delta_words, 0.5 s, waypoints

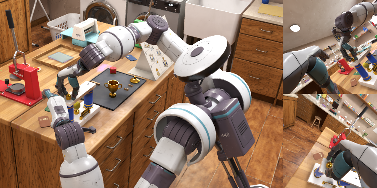R -258 899 1482, 0 100 1, -84 -1 54, 32, tips 21 31 153, 35 83 154, 10 84 154. L -285 858 1271, -38 66 65, 33 76 -57, 119, tips 21 14 152, 30 -130 154, 6 -130 154. Base. Camera 1081, 4 51 86, 100 -8 0

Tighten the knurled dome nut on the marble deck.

R down 1 away 3 tipnear 1 ccw 54 close 1t500501500i499501500m499501500 L left 1 tipaway 0i500500500m500500500 B500500500
